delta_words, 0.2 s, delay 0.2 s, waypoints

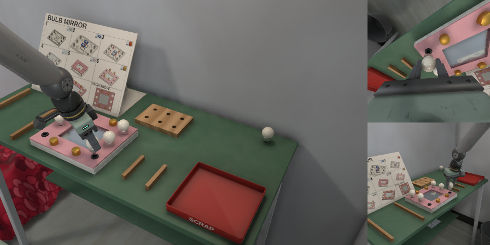R -239 618 755, 23 96 17, -59 0 81, 36. Base. Camera 702, 2 58 81, 100 -3 0

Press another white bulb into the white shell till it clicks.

R down 16 away 1 tipaway 0 close 11 B500500500
